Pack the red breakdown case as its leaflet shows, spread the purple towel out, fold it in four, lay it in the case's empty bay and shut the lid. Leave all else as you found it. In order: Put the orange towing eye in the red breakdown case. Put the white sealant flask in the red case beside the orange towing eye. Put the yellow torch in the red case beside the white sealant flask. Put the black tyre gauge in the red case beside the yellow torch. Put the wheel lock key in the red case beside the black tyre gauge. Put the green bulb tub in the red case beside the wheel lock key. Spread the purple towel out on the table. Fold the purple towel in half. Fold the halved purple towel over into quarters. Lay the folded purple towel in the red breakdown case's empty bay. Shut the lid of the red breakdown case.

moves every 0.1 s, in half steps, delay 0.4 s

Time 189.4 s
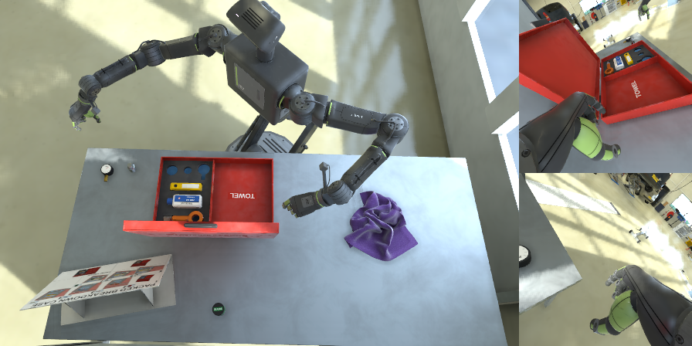C567 R322843455505600502410505457047t515504624i515589625m507544574r490540566l478539560e394803518 L542824357489598516595506529045t515494624i515413625m506456574r490460566l479460559e620768409

hold
hold
hold
L498500501
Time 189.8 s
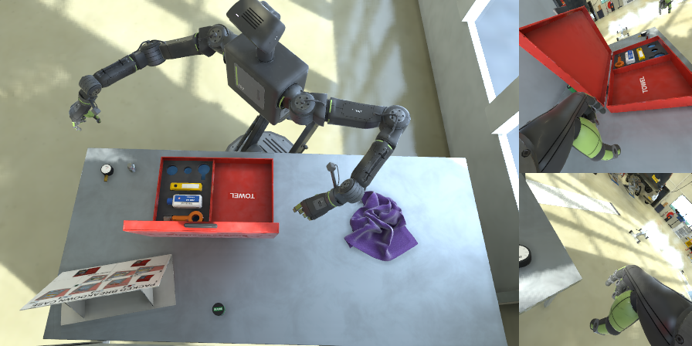C567 R322843455505600502410505456047t515504624i515589625m507544574r490540566l478539560e394803518 L549823355487598517591505541045t515494624i515413625m506456574r490460566l479460559e621767414

L496500501
hold
L501498502
hold
B500500501
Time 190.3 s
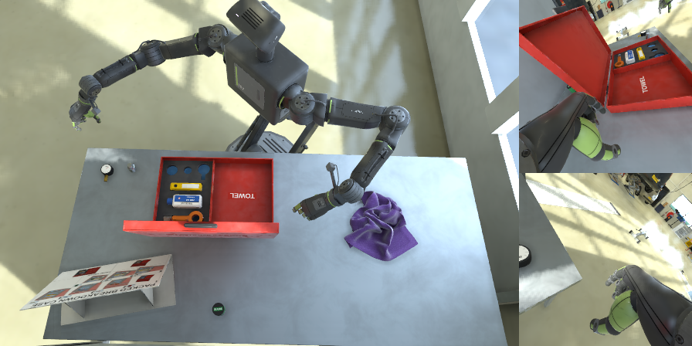C567 R322843455505600502410505456047t515504624i515589625m507544574r490540566l478539560e394803518 L549823355487598517591505540045t515494624i515413625m506456574r490460566l479460559e621767414

B497499510
B492498525
B487496542
B484495555
B482494563
B481494564
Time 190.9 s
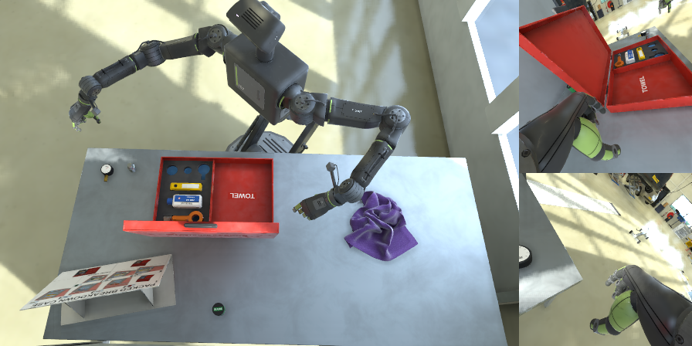C567 R322843453505600502411505456047t515504624i515589625m507544574r490540566l478539560e394803517 L550823356487598517591505541045t515494624i515413625m506456574r490460566l479460559e622767416

B482494558
B486495547
B491497533
B496499516
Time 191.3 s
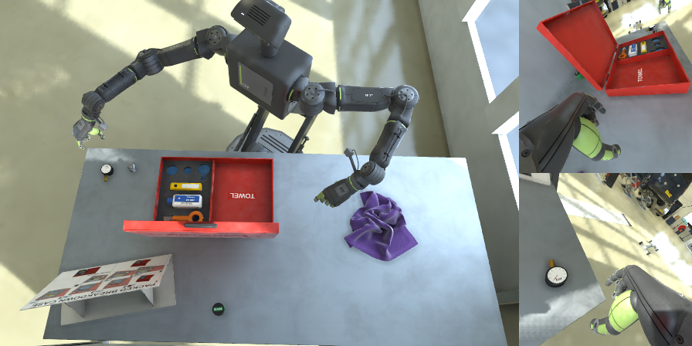C567 R332843430504600503419505442047t515504624i515589625m507544574r490540566l478539560e393803504 L572823369484598515583505555045t515494624i515413625m506456574r490460566l479460559e634767440

hold
hold
hold
hold
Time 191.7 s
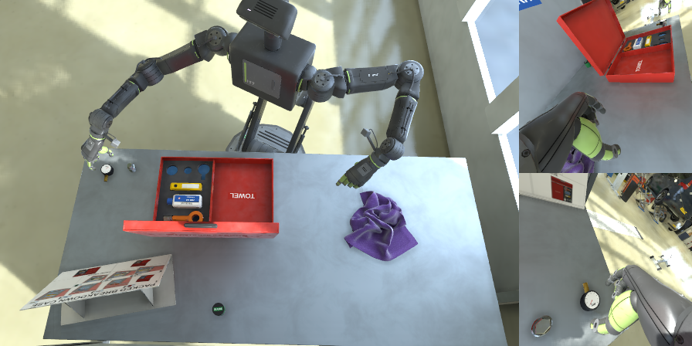C567 R344842410504600503428505431047t515504624i515589625m507544574r490540566l478539560e393803492 L591823386482598512574506567045t515494624i515413625m506456574r490460566l479460559e641767464

hold
R492512509t500504500i500498500
R484528511500502500500t500509500i500493500m500500499r500500499l501500499
R488542508t500504500i500497500m499500500r499500500l501500500
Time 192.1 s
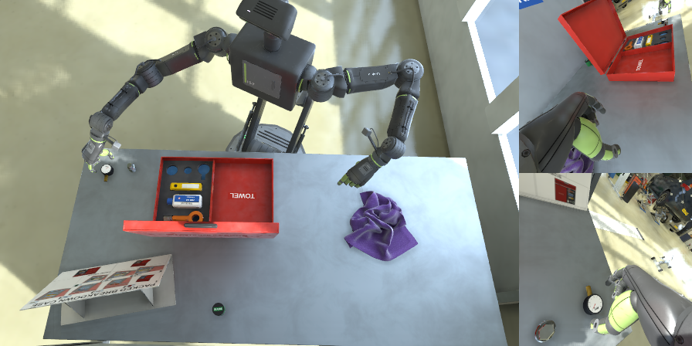C567 R344843408504600504429505430047t515504624i515589625m507544574r490540566l478539560e393803491 L591823385482598512574505567045t515494624i515413625m506456574r490460566l479460559e642767464

R497548503t500499500i500501500
R500546500i500503500r500500501
R500538500t500506500i500494500
R501522502t500512500i500488500
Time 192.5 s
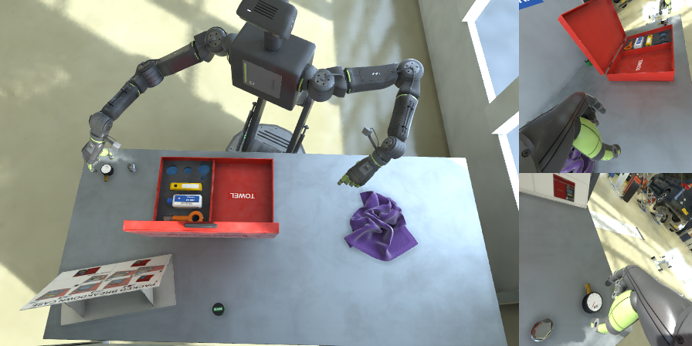C567 R343846410504600504428505431043t515508624i515587625m507544574r490540566l479539560e394804492 L591823386482598512574505567045t515494624i515413625m506456574r490460566l479460559e642767464

Rt500512500
Rt500506500i500493500
Rt501501500i501497500m501500499r500500499l500500499
Rt501508498i501489498m501500497r500500497l500500498
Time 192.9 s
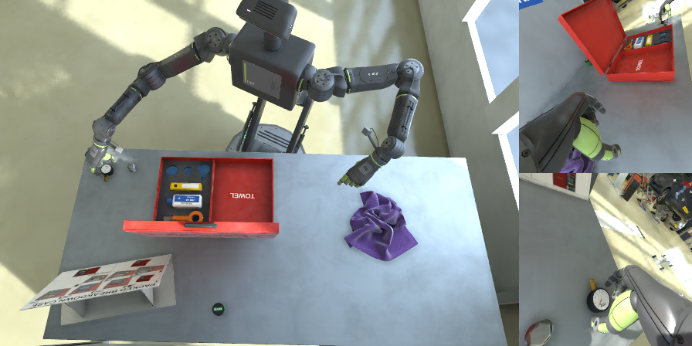C567 R342856410504600504428505431041t515508624i515586625m506544574r490540566l479539560e395808491 L591823386482598512574505567045t515494624i515413625m506456574r490460566l479460559e642767464

Rt502516497i502482496l500500497
Rt501516497m500500497r500500497
R501494502t501521496i502480496m500500497r500500497l501501497
R501478502m500500497r500500497
R502456501m500500497r500500497l501501498
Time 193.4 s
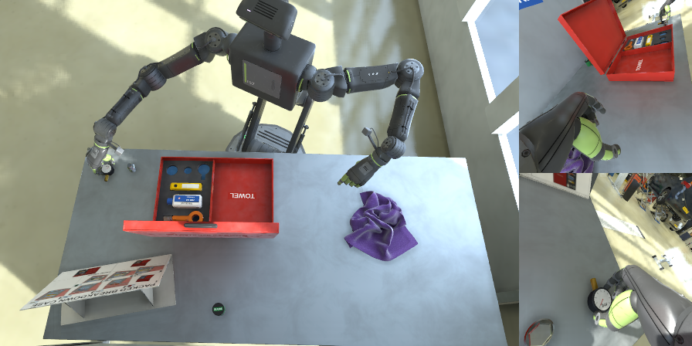C567 R342857410504600504428505431028t515517624i515577626m506544573r490540565l479539559e395808491 L591823386482598512574505567045t515494624i515413625m506456574r490460566l479460559e642767464

R506428500m500500497r500500497l500500498
R519412501
R554424505m500500497r500501497l500500498
R588448508
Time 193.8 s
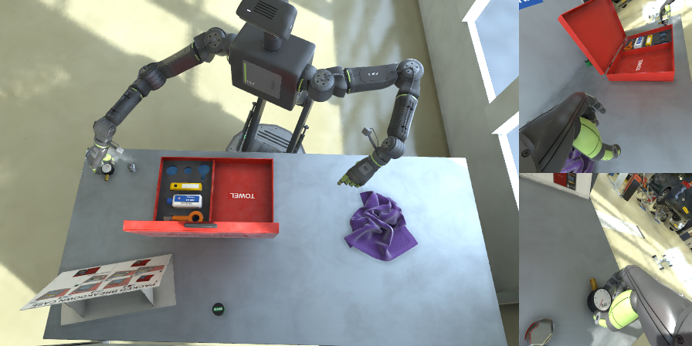C567 R342855410504600504428505431026t515518624i515575625m507544569r490540561l479540555e395807491 L591823386482598512574505567045t515494624i515413625m506456574r490460566l479460559e642767464

R611474509e496506537
R621490509m500501498r499501499l500501499e498508530
R625500508501498498500
R626500505
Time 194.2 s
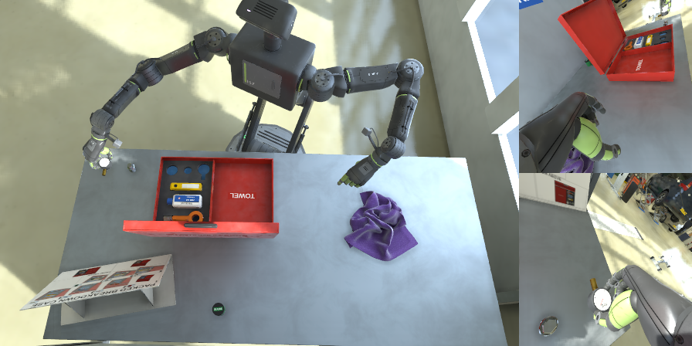C567 R348839410503600503428505431026t515518624i515575625m507544566r490540558l479540553e393803495 L591823386482598512574505567045t515494624i515413625m506456574r490460566l479460559e642767464

R626500503r500502499l500501499
R625500501
R627502501
R625500501
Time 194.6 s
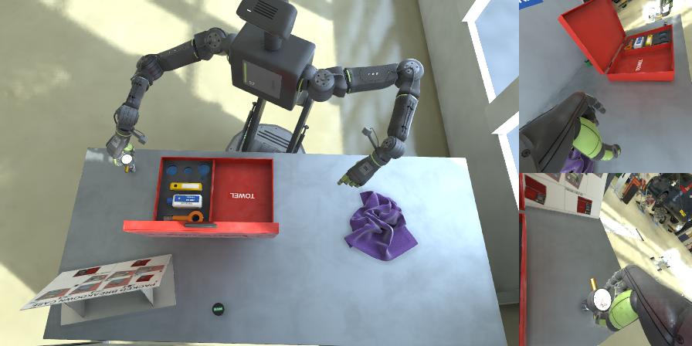C567 R373836411503600503428504431027t515518624i515575625m507545563r490541557l478541552e393805501 L591823386482598512574505567045t515494624i515413625m506456574r490460566l479460559e642767464

R625500501
R623500500e532522439
R623500500e536520431
R619502501501500498500e533504428
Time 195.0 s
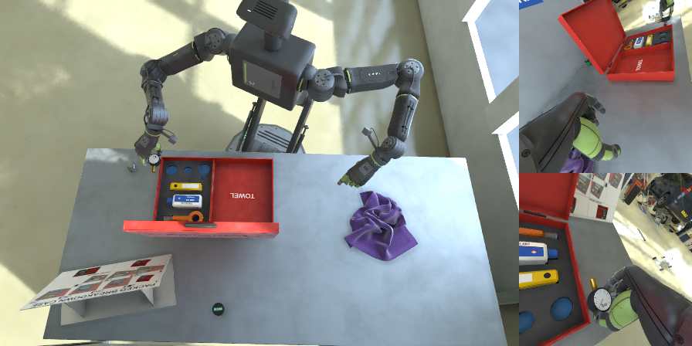C567 R401836411503600503428504431027t515518624i515575625m507545563r490543556l478542551e396811497 L591823386482598512574505567045t515494624i515413625m506456574r490460566l479460559e642767464

R608516500e525488435
R586530502e515480452
R549542503e508494479
R515542502
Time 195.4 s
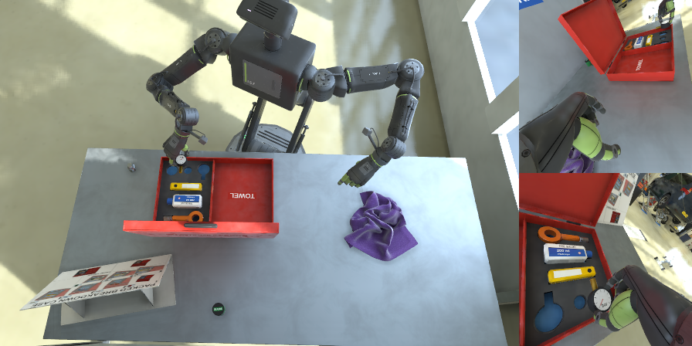C567 R428836411503600503428504431027t515518624i515575625m507545563r490543556l478542551e402816483 L592823386482598512574505567045t515494624i515413625m506456574r490460566l479460559e642767464

R499526502
R496506501
hold
hold
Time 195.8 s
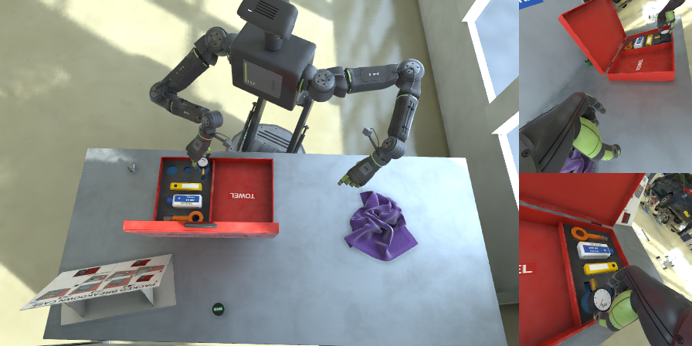C567 R447842410503600503428505431027t515518624i515575625m507545563r490543556l478542551e406814473 L592823386482598512574505567045t515494624i515413625m506456574r490460566l479460559e642767464

R498500501493500498500
R494500502487500498500
R493502504485500498500
R493502504484500496500
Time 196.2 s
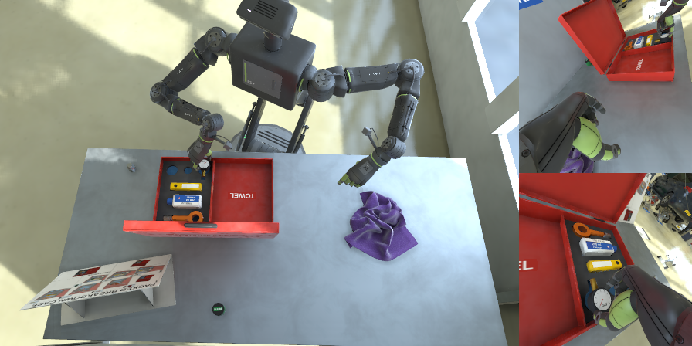C567 R447846410504600504428505431027t515518624i515575625m507545563r490543556l478542551e406815474 L591823386482598512574505567045t515494624i515413625m506456574r490460566l479460559e642767464

R494502502482502497500
R494504502482502497500
R497508503487500498500
R497512503491500498500
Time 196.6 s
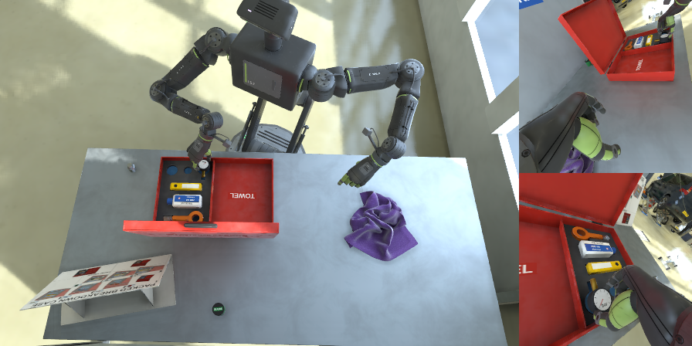C567 R447846410505600496428501431027t515518624i515575625m507545563r490543556l478542551e405816478 L591823386482598512574505567045t515494624i515413625m506456574r490460566l479460559e642767464

R497512505
R498508507
R497502505502500499500
R499500502506500500500
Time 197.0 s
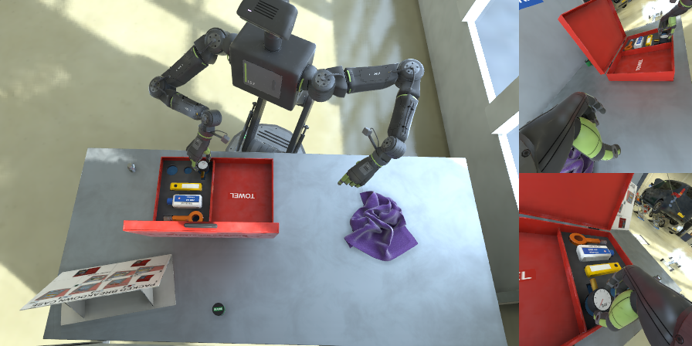C567 R446848410507599484428494431027t515518624i515575625m507545563r490543556l478542551e403818484 L592823386482598512574505567045t515494624i515413625m506456574r490460566l479460559e642767464

R498500501511500501500
R498500499510500499500
R499500496510500499500
R499502496510500499500
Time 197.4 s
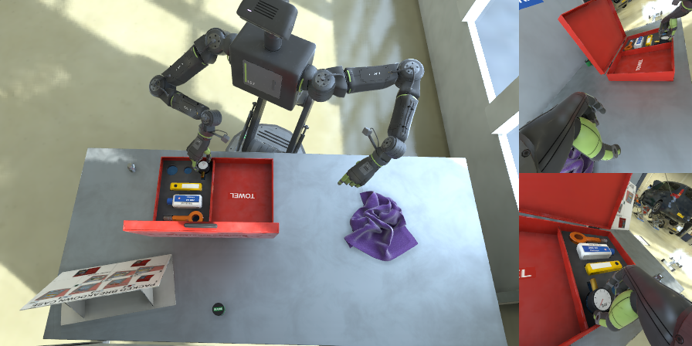C567 R446850411507598483428493431027t515518624i515575625m507545563r490543556l478542551e403819486 L592823386482598512574505567045t515494624i515413625m506456574r490460566l479460559e642767464

R499504496510500499500
R499504496511500501500
R499506496511500501500
R498506494508500500500
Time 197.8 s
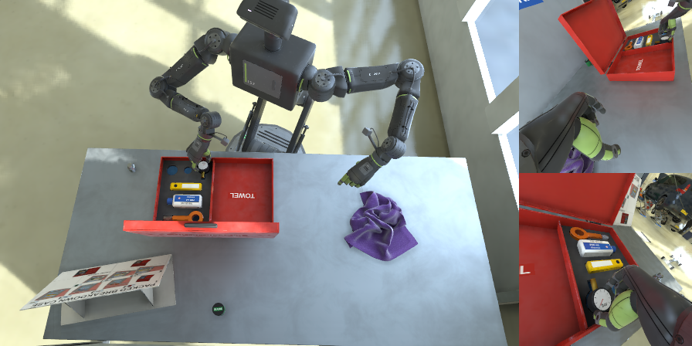C567 R446850411507599491427499431027t515518624i515575625m507545563r490543556l478542551e404818483 L592823386482598512574505567045t515494624i515413625m506456574r490460566l479460559e642767464

R498504499506500500500
R498500501
hold
hold
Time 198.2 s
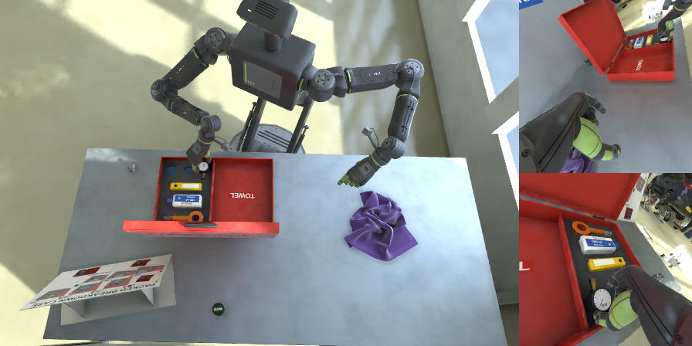C567 R446852410507600499427505431027t515518624i515575625m507545563r490543556l478542551e406818479 L592823386482598512574505567045t515494624i515413625m506456574r490460566l479460559e642767464

Rt501515497i502485497
Rt500505499i500495499
Rt500499500i500501500
Rt500497500i500503500
Rt500497500i500503500
hold
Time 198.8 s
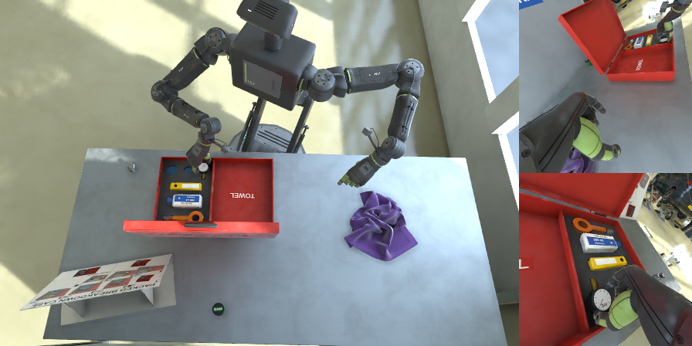C567 R446852410507600502427506432027t515518624i515575625m507545563r490543556l478542551e406818478 L592823386482598512574505567045t515494624i515413625m506456574r490460566l479460559e642767464

R498496501m500499502r500499502l500499501
R498480501m500499506r500498504l500498504e494488493
R496462501498500499500r500499503l501497504
R490440503m500500506r500499506l501499505
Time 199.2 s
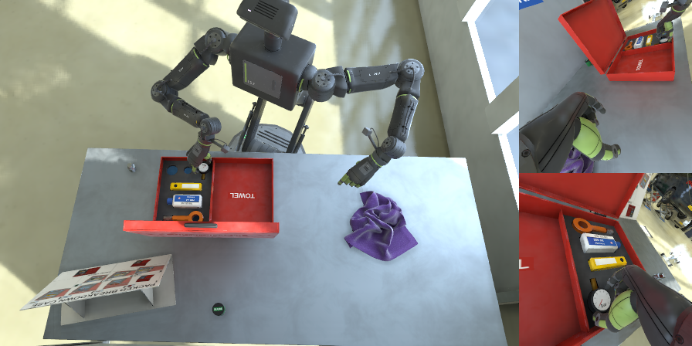C567 R446852409507600502427506432031t515515624i515578625m507545563r490543556l478542551e406818478 L592823386482598512574505567045t515494624i515413625m506456574r490460566l479460559e642767464

R478428502500498500500t500499500i500501500m500500506
R442444502500492500500l500500503
R405470503499488502500r500500502
R382488503499486502500r500500502l500500502e449460582
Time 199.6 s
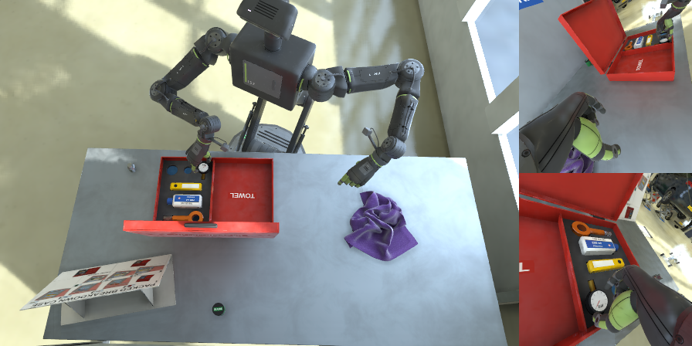C567 R445848409507600501427506431032t515514624i515579625m507544568r490541559l478540554e405816477 L592823386482598512574505567045t515494624i515413625m506456574r490460566l479460559e642767464

R378496502499484502500m500500501
R378498502497484503500
R380500502497484505500r500499501
R379500500497484505500
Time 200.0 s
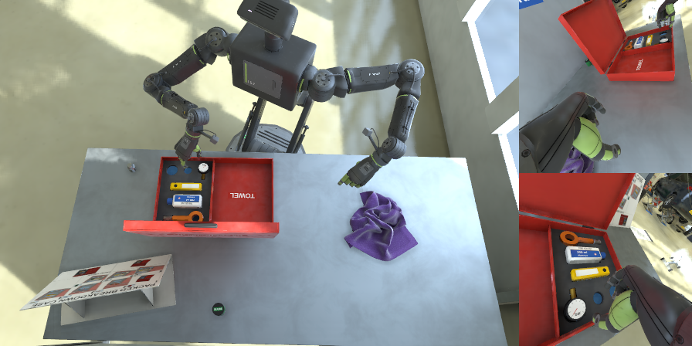C567 R434837410506600501431505428033t515514624i515580625m507544573r490541564l478539558e399809483 L592823386482598512574505567045t515494624i515413625m506456574r490460566l479460559e642767464

R377500500497484503500
R378500502497486503500
R380502503497486505500
R390512503497486505500
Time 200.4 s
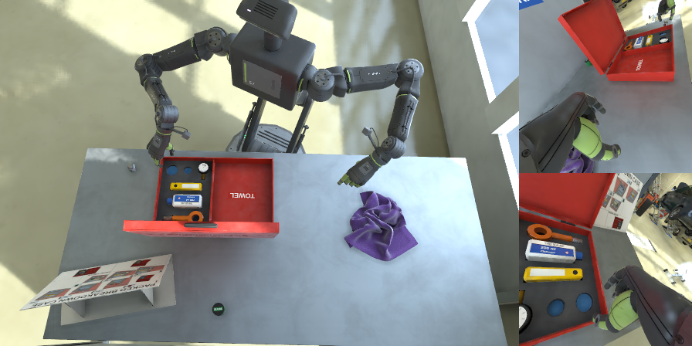C567 R407837411504600501440503420033t515514624i515580625m507544574r490541565l478539559e391802500 L591823386482598512574505567045t515494624i515413625m506456574r490460566l479460559e642767464

R407524502499488504500
R446536501499492502500e500502500
R484538501
R500524500
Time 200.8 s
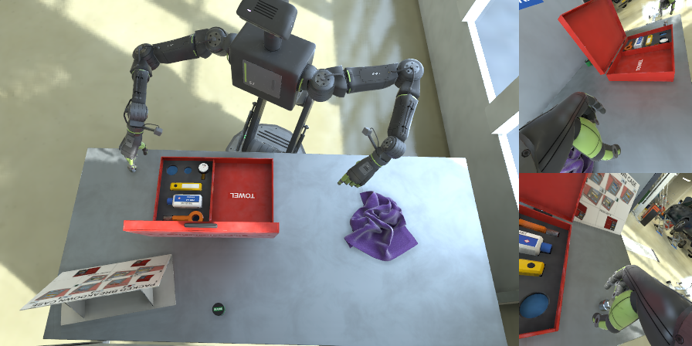C567 R380837411502600500450501413033t515514624i515580625m507544574r490540566l478539559e389798508 L591823386482598512574505567045t515494624i515413625m506456574r490460566l479460559e642767464

hold
hold
hold
R503512503
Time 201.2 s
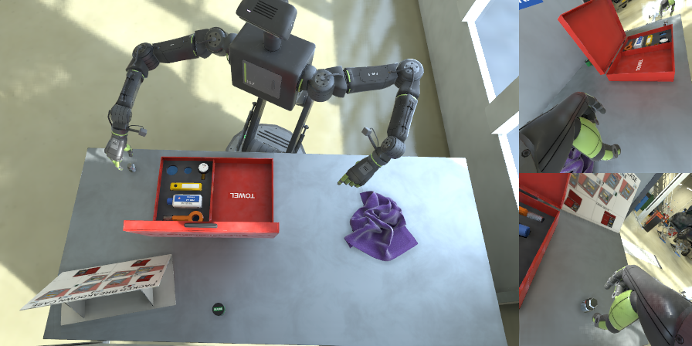C567 R367844412501600499456500410033t515514624i515580625m507544574r490540566l478539559e390798509 L591823386482598512574505567045t515494624i515413625m506456574r490460566l479460559e642767464

R506524505502502501500t500501500i500499500
R505534503t501506500i501494500m500500499r500500499
R504540501t500501500i500499500m499500500r500501500
R501538504t501507500i501494500m500500499r500500499
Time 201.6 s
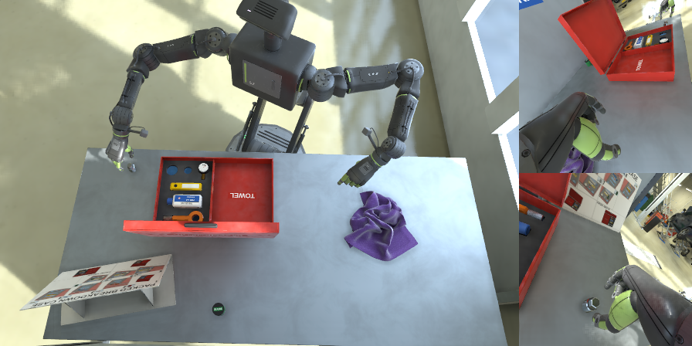C567 R368845411501600499456499410033t515514624i515580625m507544574r490540566l478539559e390798509 L591823386482598512574505567045t515494624i515413625m506456574r490460566l479460559e642767464

R501526502t500505500i500495500m500500501r500500501
R500514500t500511500i500488500
R500504500t500510500i500489500
Rt500507500i500493500
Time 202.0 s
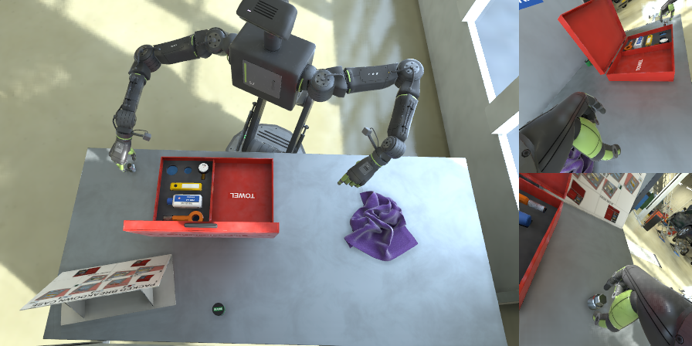C567 R369852412500600500455500411028t515517624i515577625m506544574r490540566l478539559e390801509 L591823386482598512574505567045t515494624i515413625m506456574r490460566l479460559e642767464

Rt500500499i500498499m500500499r500500499
Rt501508497i502492497m500500497r500500497l501500498
Rt501515495i502484495
Rt501516495i502485495m500500497r500500497l501500497
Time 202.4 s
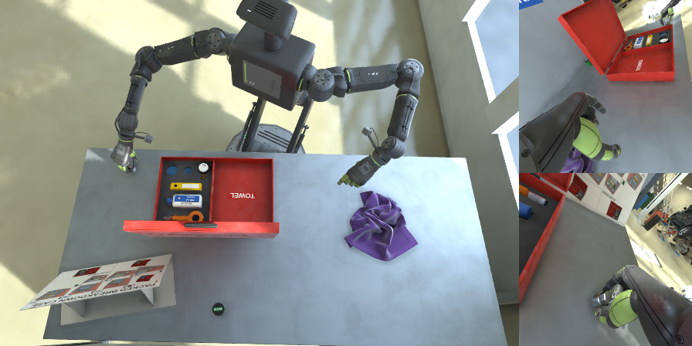C567 R369856412500600500455500411015t515526624i515568626m506544575r490540566l478540559e391802509 L591823386482598512574505567045t515494624i515413625m506456574r490460566l479460559e642767464

R500494500t501518495i502483495m500500497r500500497
R500478500m500500497r500500497l500500498
R500458500m500500497r500500497l500500498
R504434501500498500500m500500497r500500497l500501498
